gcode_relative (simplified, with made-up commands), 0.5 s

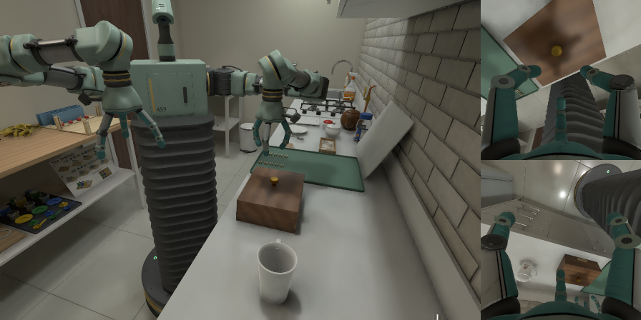R 422 -122 283, 0 0 -100, -70 71 0, 142, tips 0 -82 146, 71 41 146, -71 41 146. L 410 283 227, -1 1 -100, 84 -55 -1, 70, tips 0 43 147, 37 -22 147, -37 -21 147. Base. Camera 1082 -7 533, -86 25 -44, 27 96 1

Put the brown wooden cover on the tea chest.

T1 G91 G1 X0.0 Y0.0 Z0.0 A0.0 B0.0 C0.0 S141.6
T2 G91 G1 X-4.1 Y-4.8 Z13.7 A0.0 B0.0 C0.0 S70.4
